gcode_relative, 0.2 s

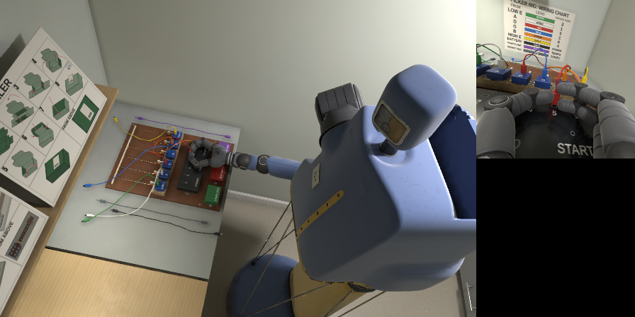R 508 -529 65, 96 -27 -11, -25 -96 16, 4, tips 0 -14 158, 15 11 160, -15 14 160. Base. Camera 511 478 1557, -13 -54 -83, -99 5 12

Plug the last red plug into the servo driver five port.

G91 G1 X0.3 Y-1.4 Z-1.7 A0.6 B0.0 C-0.3 S0.0
